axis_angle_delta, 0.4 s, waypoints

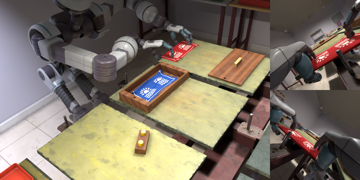R 600 327 -1, 52 24 -82, 74 35 57, 62, tips 21 17 153, 30 99 155, 6 99 155. L 603 546 -1, 57 0 -82, -82 0 -57, 66, tips 22 -13 153, 30 -100 155, 6 -99 155. Base. Camera 1456 -949 863, -54 60 -59, 77 63 -7

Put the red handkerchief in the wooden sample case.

right position: -0.2 0.2 0.4; rotation: 0.38 0.69 0.62 0.1; gripper: 4.9; thumb: 0.0 0.5 0.0; index: 0.0 -0.8 0.0; middle: -0.1 -0.8 0.0
left position: -0.2 0.0 0.3; rotation: 0.60 -0.54 0.59 0.1; gripper: 5.3; thumb: 0.0 -0.6 0.0; index: 0.0 0.8 0.0; middle: 0.0 0.8 0.0
base: 0.0 0.0 0.0
